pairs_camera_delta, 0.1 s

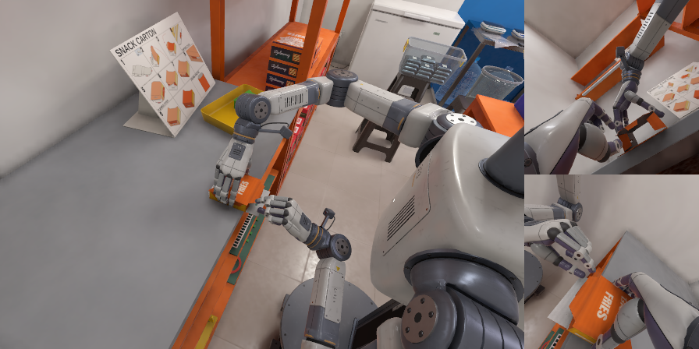R -68 37 708, -11 68 73, -36 66 -67, 96, tips 14 -14 122, 22 103 125, 4 101 126, -13 100 122, -28 96 106. L -2 84 669, -94 -14 32, 12 73 67, 10, tips 15 -29 125, 15 -64 125, 6 -44 74, -10 -40 66, -22 -39 60. Base. Camera 579, 11 -68 -72

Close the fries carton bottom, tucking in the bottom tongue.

R: position x=-1 y=+2 z=+1 rotation rx=-0.2 ry=+0.0 rz=+0.0 grip=-10 thumb thumb_x=+0 thumb_y=+21 thumb_z=+5 index index_x=+0 index_y=-13 index_z=+3 middle middle_x=+0 middle_y=-2 middle_z=+0 ring ring_x=+0 ring_y=-4 ring_z=+0 little little_x=+0 little_y=+1 little_z=-1 | L: position x=+10 y=-8 z=+14 rotation rx=+0.9 ry=+1.7 rz=+6.9 grip=+1 thumb thumb_x=+0 thumb_y=+0 thumb_z=-1 index index_x=+0 index_y=+0 index_z=+0 middle middle_x=+0 middle_y=+0 middle_z=+0 ring ring_x=+0 ring_y=+0 ring_z=+0 little little_x=+0 little_y=+0 little_z=+0 | base forward=+0 left=+0 turn_left=+0.0
